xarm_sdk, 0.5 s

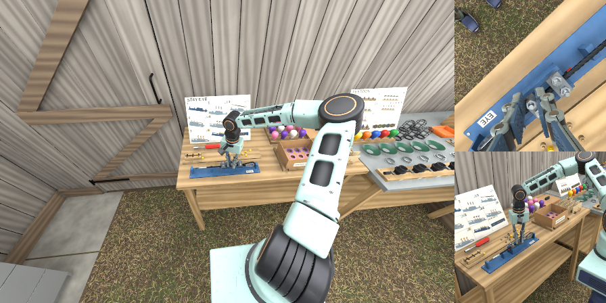R 510 43 82, 1 0 -100, 47 88 0, 18. Base. Camera -1 126 725, 68 -8 -73, -12 -99 0
arm.set_servo_cartesian([509.8, 43.4, 81.5, 179.7, 0.4, 151.7])
arm.set_gripper_position(112)
base.move(0.0, 0.0, 0.0)

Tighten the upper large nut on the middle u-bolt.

arm.set_servo_cartesian([509.9, 34.6, 80.9, 180.1, 0.1, 213.3])
